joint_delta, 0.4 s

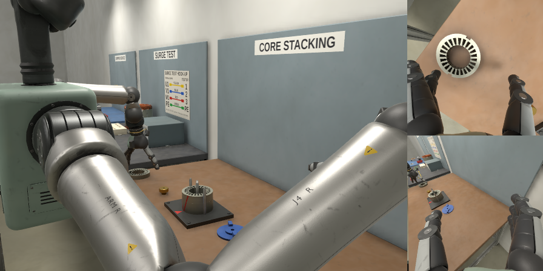R joints -2 70 38 96 -74 34 147, 527 -443 301, 61 72 -33, 75 -66 -4, 126, tips 0 -75 145, 23 74 147, 0 74 147, -23 74 147. L joints 119 78 -124 97 -77 -3 -128, 490 547 69, 15 11 -98, 56 -83 0, 126, tips 0 75 145, 23 -101 131, 0 -74 146, -23 -103 129. Torso joints 714. Base. Camera -37 -800 499, 52 83 -21, 85 -53 -1

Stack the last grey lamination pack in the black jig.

R499499503501498500500500 L458435486316481628373499t500501500i500498498m500500500r500500500 B500500500
